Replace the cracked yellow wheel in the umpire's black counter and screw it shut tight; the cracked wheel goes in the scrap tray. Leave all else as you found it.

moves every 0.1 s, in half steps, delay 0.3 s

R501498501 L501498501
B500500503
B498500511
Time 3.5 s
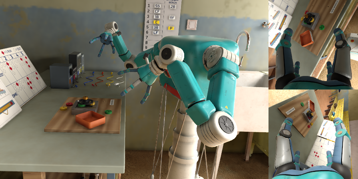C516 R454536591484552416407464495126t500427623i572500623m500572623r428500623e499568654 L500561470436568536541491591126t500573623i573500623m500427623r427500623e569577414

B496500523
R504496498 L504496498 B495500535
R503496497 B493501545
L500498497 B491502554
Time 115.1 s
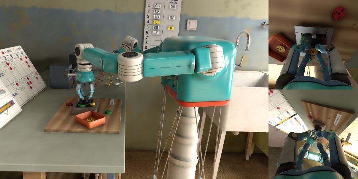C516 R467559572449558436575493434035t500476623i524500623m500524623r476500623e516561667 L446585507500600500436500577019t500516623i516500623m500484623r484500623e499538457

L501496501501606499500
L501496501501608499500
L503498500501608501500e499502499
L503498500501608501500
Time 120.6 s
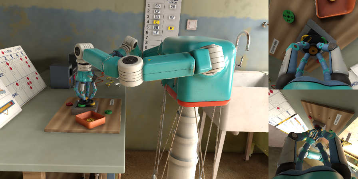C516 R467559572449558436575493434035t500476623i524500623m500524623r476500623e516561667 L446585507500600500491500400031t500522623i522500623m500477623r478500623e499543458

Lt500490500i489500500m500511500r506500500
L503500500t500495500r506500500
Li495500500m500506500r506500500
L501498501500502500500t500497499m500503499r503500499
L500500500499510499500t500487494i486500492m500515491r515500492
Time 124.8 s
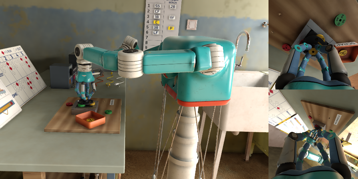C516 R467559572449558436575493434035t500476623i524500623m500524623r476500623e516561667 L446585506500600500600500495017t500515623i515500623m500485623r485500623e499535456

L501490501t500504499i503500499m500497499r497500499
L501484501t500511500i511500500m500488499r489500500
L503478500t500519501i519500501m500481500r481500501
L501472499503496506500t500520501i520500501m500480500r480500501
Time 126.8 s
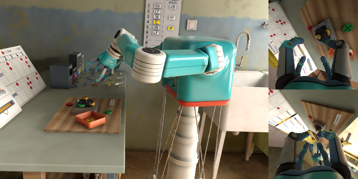C516 R467559572449558436575493434035t500476623i524500623m500524623r476500623e516561667 L460556503437575522576553538070t500542623i541500624m500458623r459500623e514531422

L507492498509492517500
L503494500504496507500
hold
hold
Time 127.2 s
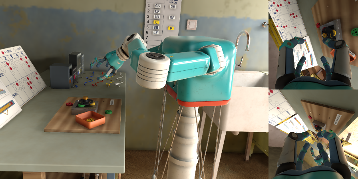C516 R467559572449558436575493434035t500476623i524500623m500524623r476500623e516561667 L463553502422559522561561551070t500542623i541500624m500458623r459500623e516535420

hold
hold
hold
hold
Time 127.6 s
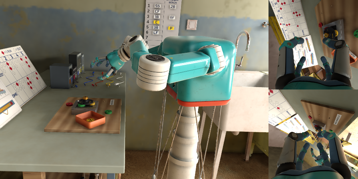C516 R467559572449558436575493434035t500476623i524500623m500524623r476500623e516561667 L463552502421558522559561552070t500542623i541500624m500458623r459500623e516535420

hold
hold
hold
hold
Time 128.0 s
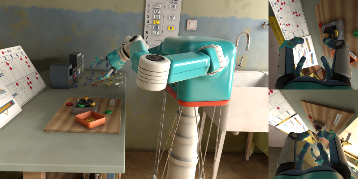C516 R467559572449558436575493434035t500476623i524500623m500524623r476500623e516561667 L463553502421558522559561552070t500542623i541500624m500458623r459500623e516535420

hold
hold
hold
hold
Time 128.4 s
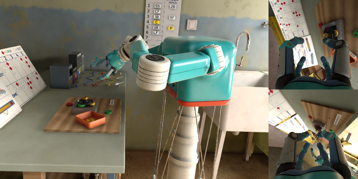C516 R467559572449558436575493434035t500476623i524500623m500524623r476500623e516561667 L463553502421558522559561552070t500542623i541500624m500458623r459500623e516535420

done
